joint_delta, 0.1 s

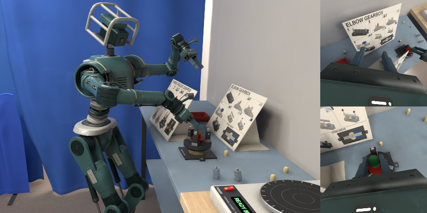R joints 88 49 -98 112 -131 44 51, 554 -113 136, 65 39 -65, 51 -86 0, 32. L joints 78 65 -33 125 -101 99 41, 443 279 367, 70 -12 -70, -17 -99 1, 50. Torso joints 402. Base. Camera 906 -1562 580, -34 91 -23, 93 36 3

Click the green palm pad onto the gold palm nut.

R502501502503498500502468 L499501501501501499500500 B500500500
